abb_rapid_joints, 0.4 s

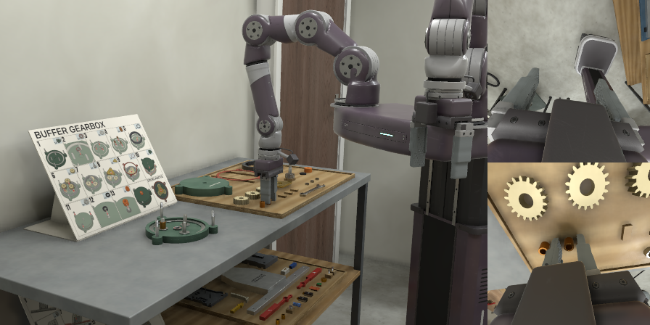R joints 51 51 29 114 0 -14 3, 218 -384 28, -1 1 -100, -81 -58 0, 27. L joints 39 -4 27 129 0 28 -39, 248 340 274, 0 0 -100, 0 -100 0, 94. Torso joints 867. Base. Camera 980 1118 483, -40 -89 -20, -91 41 1
T_ROB_R: MoveAbsJ [51.0,51.4,28.6,114.4,0.4,-14.0,3.0], vmax, fine, tool0;
T_ROB_R: g_MoveTo 27.3;
T_ROB_L: MoveAbsJ [39.1,-3.5,26.5,129.3,0.0,27.7,-39.1], vmax, fine, tool0;
T_ROB_L: g_MoveTo 94.0;
Set_torso [866.5];
Set_base [0.0,0.0,0.0];

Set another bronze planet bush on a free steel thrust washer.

T_ROB_R: MoveAbsJ [51.2,51.5,28.8,114.4,-0.5,-14.7,3.6], vmax, fine, tool0;
T_ROB_R: g_MoveTo 0.3;
Set_base [0.0,0.1,0.0];
